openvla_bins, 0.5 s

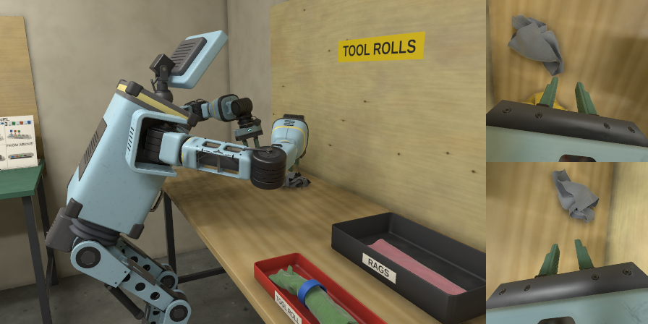R 190 12 1467, 10 66 74, 63 -62 47, 31. L 47 -33 1662, 25 96 13, -91 28 -30, 34. Base. Camera 501, -2 -97 -24

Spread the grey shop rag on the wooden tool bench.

136 134 152 145 82 83 64 128 128 128 128 128 128 79 128 128 128
